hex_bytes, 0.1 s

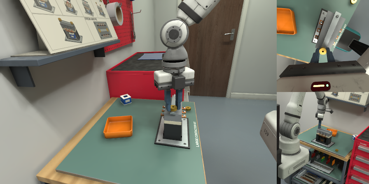R 97 245 425, 1 100 0, 98 -1 18, 23. Base. Camera 1199, -3 40 92, 100 7 0

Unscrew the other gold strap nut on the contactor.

8018018008197F8585E1B800800800
